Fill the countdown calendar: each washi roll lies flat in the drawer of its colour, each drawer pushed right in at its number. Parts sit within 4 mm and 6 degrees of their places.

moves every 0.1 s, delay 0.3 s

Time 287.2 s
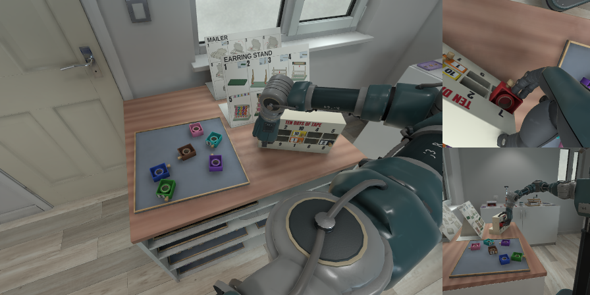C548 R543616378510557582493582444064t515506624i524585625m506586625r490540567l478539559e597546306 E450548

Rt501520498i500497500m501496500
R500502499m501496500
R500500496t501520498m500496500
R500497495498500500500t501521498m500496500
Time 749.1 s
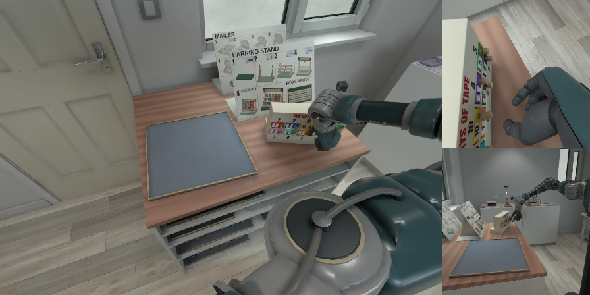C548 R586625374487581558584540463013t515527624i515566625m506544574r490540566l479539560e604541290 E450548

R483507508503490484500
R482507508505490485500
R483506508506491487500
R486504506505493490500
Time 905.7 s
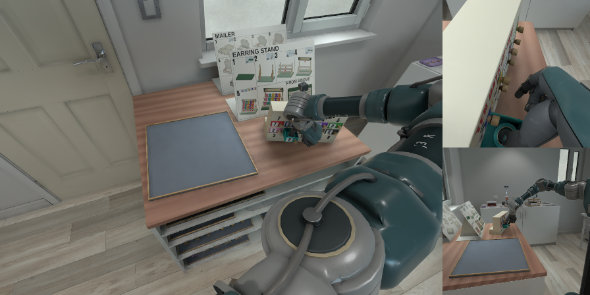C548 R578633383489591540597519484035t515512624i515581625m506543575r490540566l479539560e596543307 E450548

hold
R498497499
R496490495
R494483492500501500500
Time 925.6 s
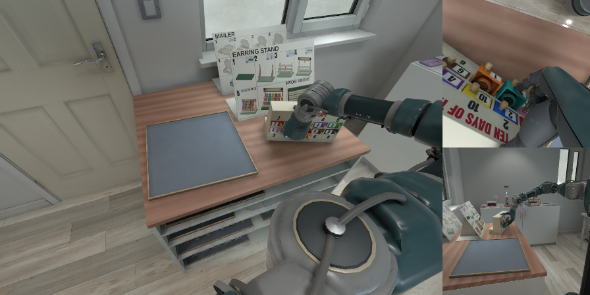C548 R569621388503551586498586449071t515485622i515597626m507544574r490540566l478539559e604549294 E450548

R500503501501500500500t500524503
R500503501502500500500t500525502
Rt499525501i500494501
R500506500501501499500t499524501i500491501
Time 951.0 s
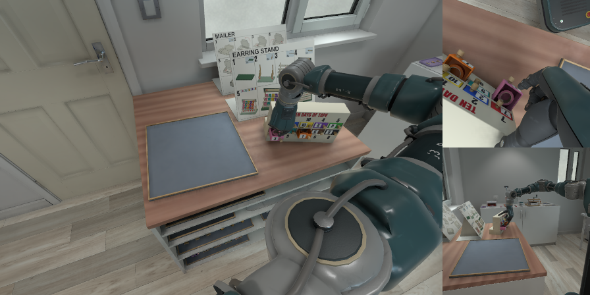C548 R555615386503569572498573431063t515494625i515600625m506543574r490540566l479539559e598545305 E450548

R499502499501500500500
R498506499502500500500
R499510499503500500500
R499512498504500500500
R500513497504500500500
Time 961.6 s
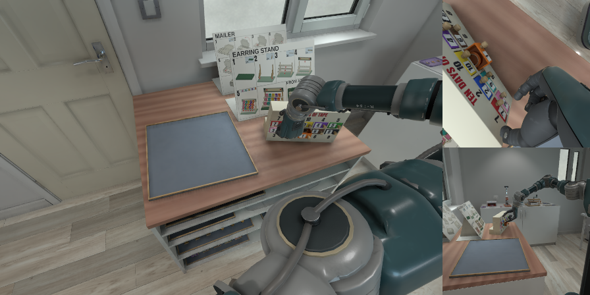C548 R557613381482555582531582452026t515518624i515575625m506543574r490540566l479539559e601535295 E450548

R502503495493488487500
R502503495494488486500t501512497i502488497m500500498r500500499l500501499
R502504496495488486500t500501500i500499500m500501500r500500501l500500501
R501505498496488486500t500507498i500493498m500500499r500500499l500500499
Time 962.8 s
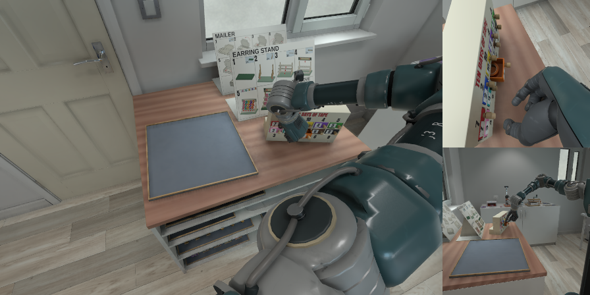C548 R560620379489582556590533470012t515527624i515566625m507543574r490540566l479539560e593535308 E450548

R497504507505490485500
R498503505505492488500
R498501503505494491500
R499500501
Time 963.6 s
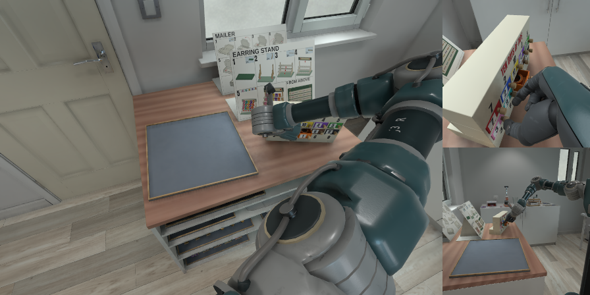C548 R558622384503577564600500496013t515527624i515566625m507543574r490540566l479539560e587540317 E450548

R500500500
R501500501
R501501503
R500502506
R500502507
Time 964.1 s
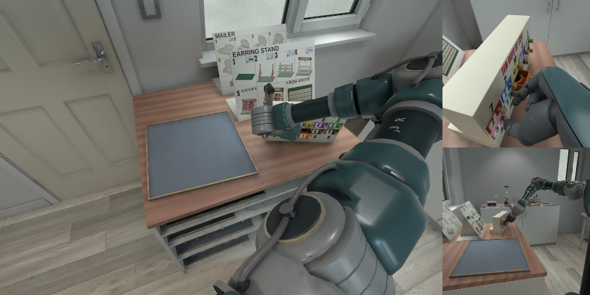C548 R558622385503577564600500496013t515527624i515566625m507543574r490540566l479539560e587540318 E450548

R500502506t500502500i499499500
R501501504t500504500i500497500
R500500503
Rt500504500i500496500
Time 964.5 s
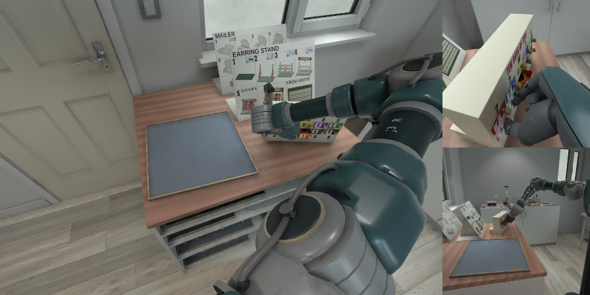C548 R559623387503577564600500496013t515527624i515566625m507543574r490540566l479539560e586541318 E450548

Ri500496500
Rt500503500i500496500
Rt500503500i500496500
Rt500503500i500496500
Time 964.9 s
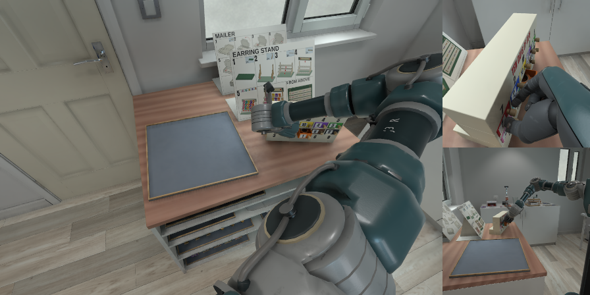C548 R559624389503577564600500496007t515531624i515563625m507543574r490540566l479539560e586542319 E450548

Rt500503500i500501500
Rt500501500i500501500
R500500499t501508497i502489496m500500499r500500499l500500499
Rt502519493i504479492m500500497r500500497l500500497
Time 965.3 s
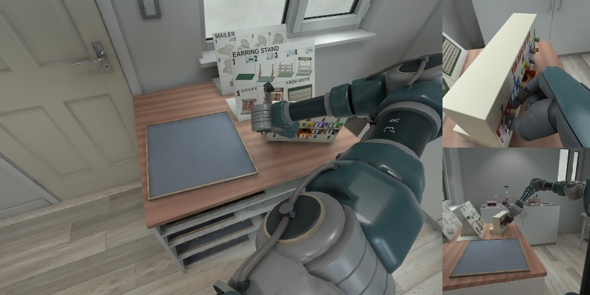C548 R559624389503577564600500496002t515535624i516559626m507543574r490540566l479539560e586542319 E450548

Rt503526488i505472487l501500497
Ri504474488m500500497r500500497
Rm500500497r500500497l501501497
Rt502525489m500500497
R500500500m500500497r499500497l500500498
Rm500500497r499500497l500500498
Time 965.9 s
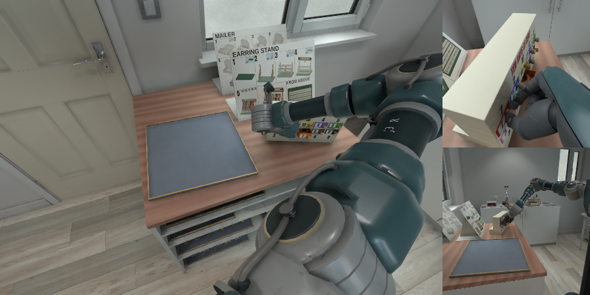C548 R559624389503577564600500496000t516537623i517556625m507544571r491540563l479539557e586542319 E450548

hold
Rt503525489m500500497r500501497l500501498
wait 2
Rm500501498r500501499l500501499
R500500499
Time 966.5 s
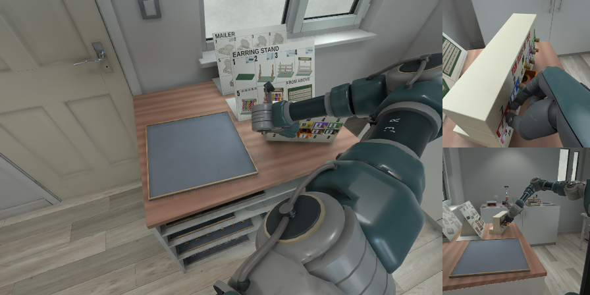C548 R559624389503577564600500496000t515537623i516556625m507544565r490541558l478541552e586542319 E450548

R500501498
R500501497r500502499
R499501496
R499501495
hold
R500500495
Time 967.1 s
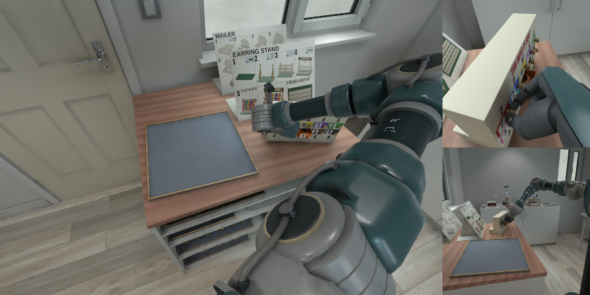C548 R559624389503577564600500496000t516537624i517556625m507545563r490543556l478542551e586542319 E450548

hold
hold
hold
R499501496
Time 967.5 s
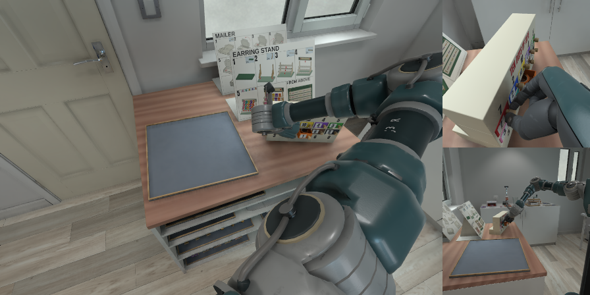C548 R559624388503577564600500496000t516537624i517556625m507545563r490543556l478542551e586542318 E450548

R499501495
R500501494
R500500493
R500500492
R500500492
R500500492
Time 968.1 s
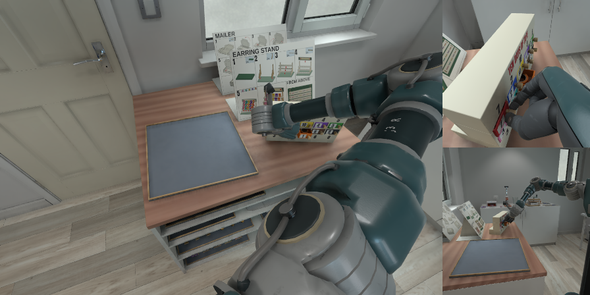C548 R559624387503577564600500496000t517537624i517556625m507545563r490543556l478542551e586541318 E450548

R500500493
hold
R500500496
hold
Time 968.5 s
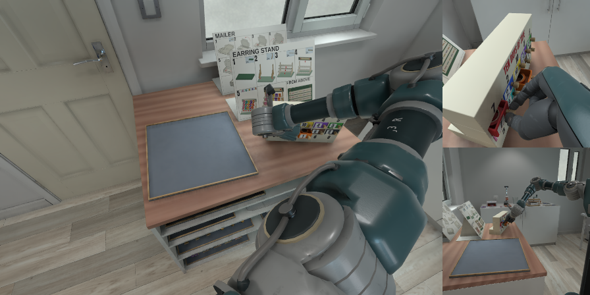C548 R559624385503577564600500496000t517537624i517556625m507545563r490543556l478542551e587541318 E450548

hold
R500500496
R500500495
R500500494
R500500494
R500500493
R500500493e501502499
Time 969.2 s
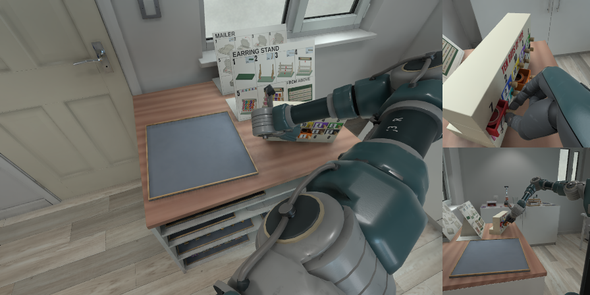C548 R559624385503577564600500496000t517537624i517555625m507545563r490543556l478542551e587541318 E450548

R499500492e501502499
R499500492e501501499
R500500493
R500500494
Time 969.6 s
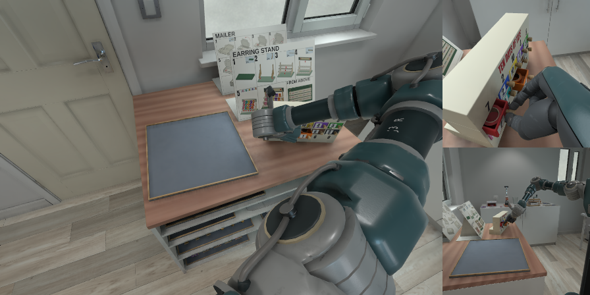C548 R559624383503577564600500496000t516537624i517555625m507545563r490543556l478542551e587541317 E450548

hold
hold
hold
hold
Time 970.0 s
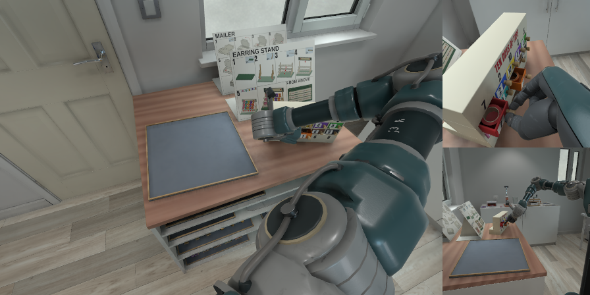C548 R559624382503577564600500496000t516537624i517555625m507545563r490543556l478542551e587541317 E450548

R500499496
R500499495
R500500494
R500500493
R500500493
R500499493
R500499494
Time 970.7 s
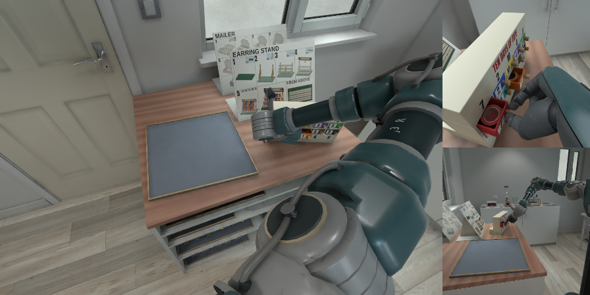C548 R559624381503577564600500496000t516537624i517555625m507545563r490543556l478542551e587540317 E450548

hold
hold
hold
R500499496
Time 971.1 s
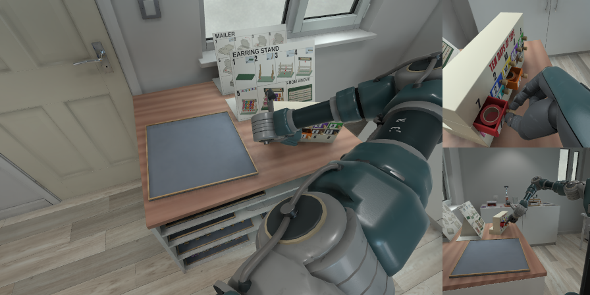C548 R559624380503577564600500496000t516537624i517555625m507545563r490543556l478542551e588540316 E450548

hold
R500499495
R500500493
R500500492
R500499493
R500499493
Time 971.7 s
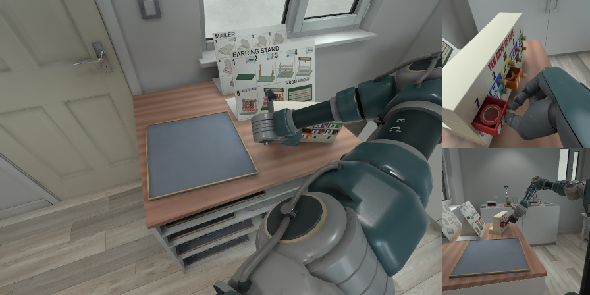C548 R558624379503577564600500496000t516537624i517555625m507545563r490543556l478542551e588540316 E450548

hold
R501499495
hold
R500499497
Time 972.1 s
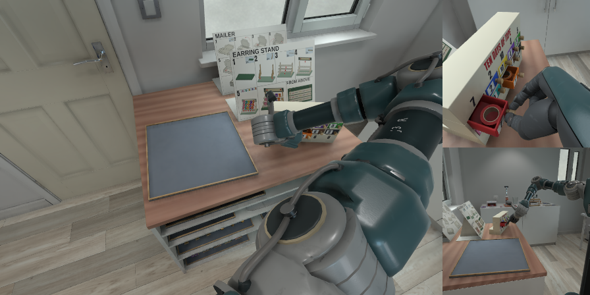C548 R558624377503577564600500496000t516537624i517555625m507545563r490543556l478542551e588539316 E450548

hold
Rt501519492i503481491
Rt500507498i501493498
Rt500499500i499500500
Ri498501500
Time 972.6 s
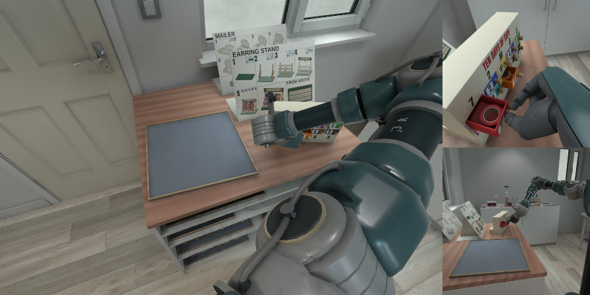C548 R559624377503577564600500496000t516537624i517555625m507545563r490543556l478542551e588539316 E450548

Rt500499499i499501499
Rt500499499i500502499
Rt500495500i500505500m500500502r500499501l500499501
Rt499493500i499508500r500499502l500500503
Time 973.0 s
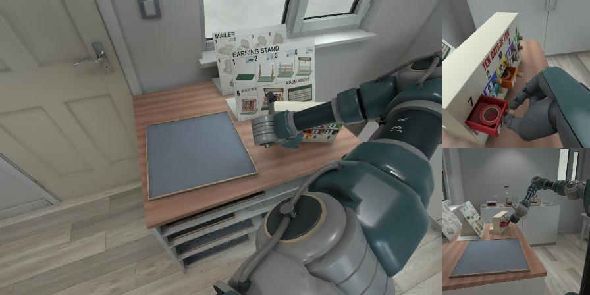C548 R559624377503577564600500496002t516534624i516558626m507545563r490543556l478542551e588539316 E450548

Rt499495501m500499507r500498506l500499503
Rt499497501i499503500m500499504r500499504l501498506
Rm500498505r500499507
Rm500499504r500499505l500500503
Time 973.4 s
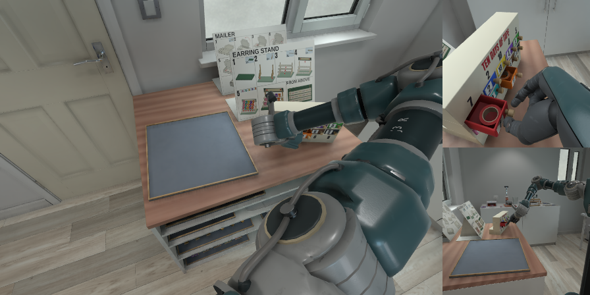C548 R559624377503577564600500496011t516529624i516564625m507545565r490542557l478541553e588539316 E450548

Rr500499503l500500502
R500496498r500500501
R500493497m499501502r500500501
R499487496
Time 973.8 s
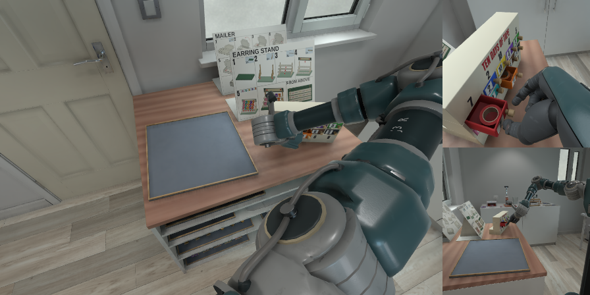C548 R559624377503577564600500496012t515527625i515566625m507542571r490540565l478540558e588539316 E450548

R499484495
R501485498497501503500m500500501
R503490502492502506500t500497500i500503500
R506494506489504508500t500492500i500509500
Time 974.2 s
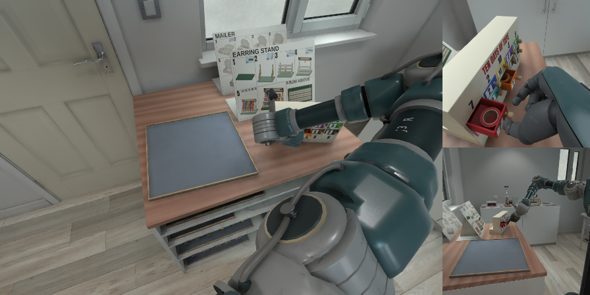C548 R558620376503577564600500496013t515527625i515566625m506543573r490540566l478539559e589538315 E450548

R506496508488505510500t500487500i500514500
R506497508487505510500t500488500i500512500
R505497507488504510500
R503498505492502507500
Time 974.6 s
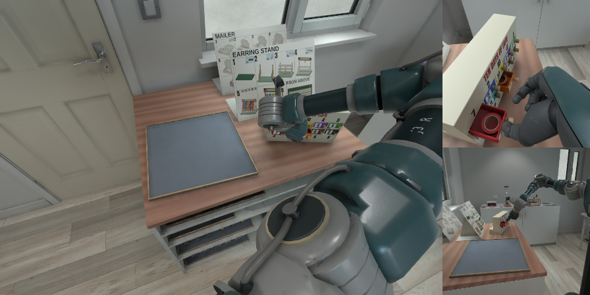C548 R560617377498584554599508491021t515522625i515572625m506543574r490540566l478539559e591534311 E450548

R502498503495501505500
hold
hold
hold
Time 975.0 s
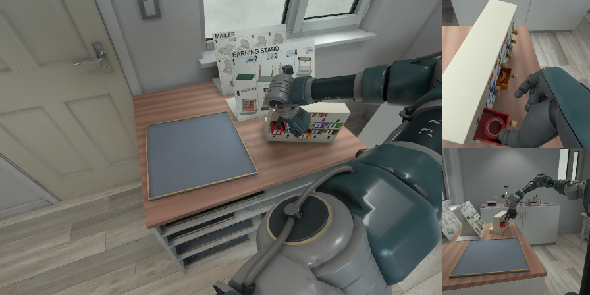C548 R562617380490590542597518484035t515512625i515581625m506543574r490540566l478539559e592534309 E450548

hold
hold
R500500498
Re501504500
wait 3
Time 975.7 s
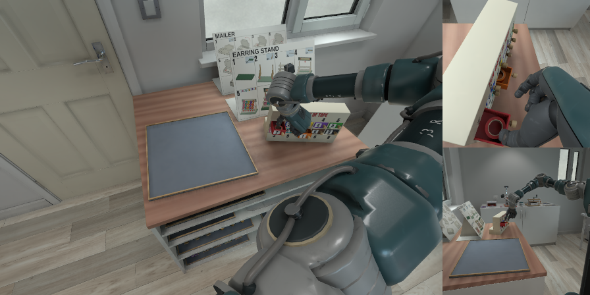C548 R562617380489591540597519484035t515512625i515581625m506543574r490540566l478539559e592534309 E450548

hold
Re502509500
R500500499500501500500e505514498
Re505516498
Re504516499
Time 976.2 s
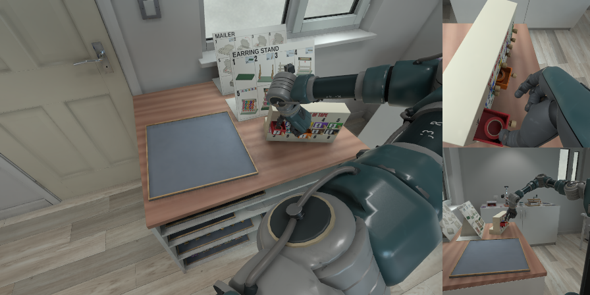C548 R562617380489591540597519484035t515512625i515582625m506543574r490540566l478539559e593534309 E450548

Re504513498
hold
hold
hold
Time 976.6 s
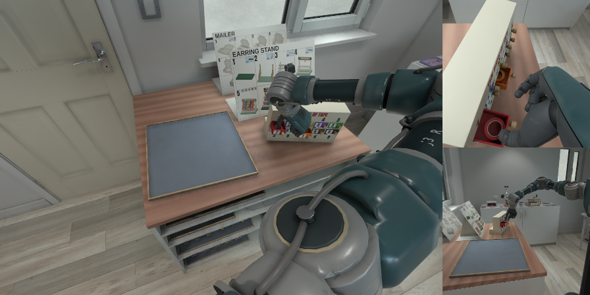C548 R562617380489591540597519483035t515512625i515582625m506543574r490540566l478539559e595540308 E450548

R500505502
R501510506
R502512507
R503511505
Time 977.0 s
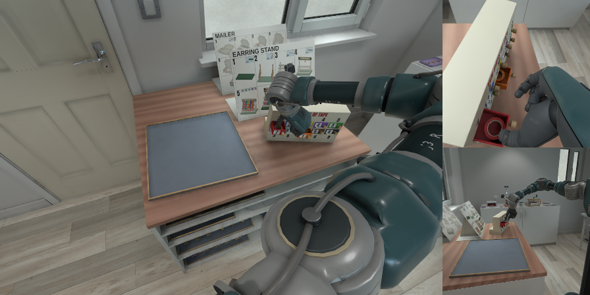C548 R562616380489591541597519483035t515512625i515582625m506543574r490540566l478539559e595542307 E450548

R503511503
R504510503
R503506504
R501503504
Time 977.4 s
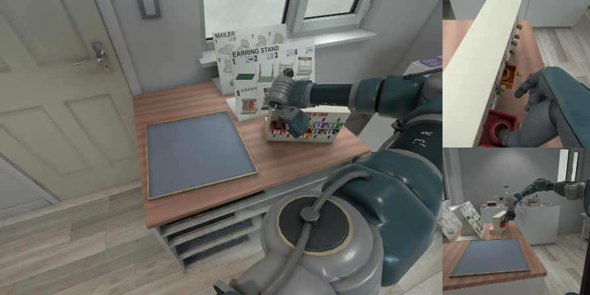C548 R563622383489591540597519483035t515512625i515582625m506543574r490540566l478539559e594543310 E450548

R500501504
R500500504
R500499504
R500498504
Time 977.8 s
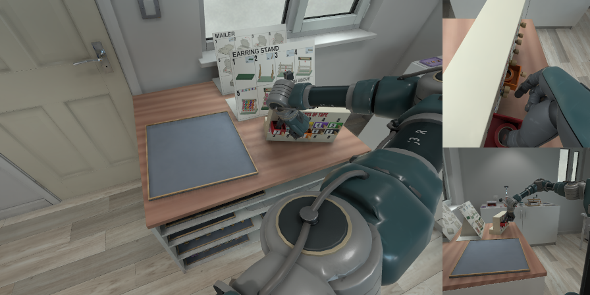C548 R564624385489591540597519483035t515512625i515582625m506543574r490540566l478539559e593543311 E450548

hold
R499497499
R497490495
R494484492
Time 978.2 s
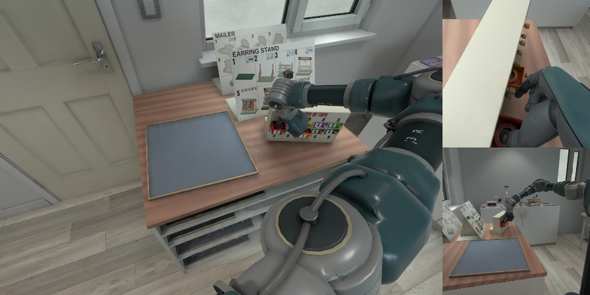C548 R564624387489591540597519483035t515512625i515582625m506543574r490540566l478539559e592544312 E450548

R492481491499504501500e503503497
R492481491499508502500
R492482493498512504500
R492484493498514504500
